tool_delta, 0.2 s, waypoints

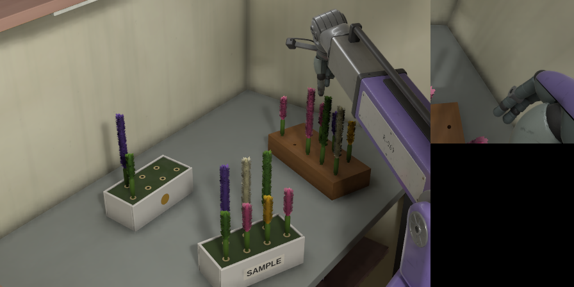R 256 770 1546, 0 100 0, 25 0 97, 35, tips 15 22 122, 24 72 123, 6 73 123, -9 31 78, -18 32 71. Camera 986, -1 52 86, 100 2 0

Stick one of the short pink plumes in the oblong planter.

R495498514500500499501t500500500i500499500m500501500r500500499l500500501
